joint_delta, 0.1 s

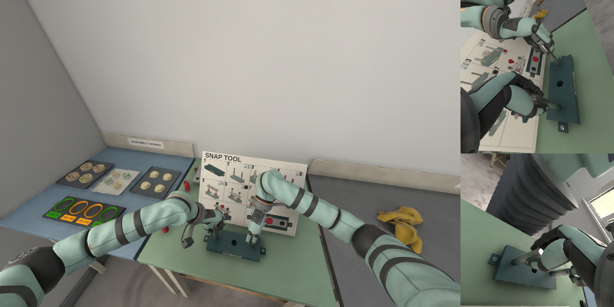R joints 38 40 -39 101 131 -120 -43, 347 -139 902, 0 1 -100, -75 66 1, 15, tips 13 25 105, 18 53 105, 3 52 105. L joints 50 35 -61 108 75 -69 21, 393 -7 903, 0 1 -100, -31 95 1, 15, tips 13 -26 104, 18 -54 105, 3 -53 105. Torso joints 311. Base. Camera 113 -14 1455, 78 -13 -61, -15 -99 1

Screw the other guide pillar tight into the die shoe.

R560490439463576415440496t500499500i500496500m500497500 L464482514546366430730498t500499500i500501500m500500499 B500500500
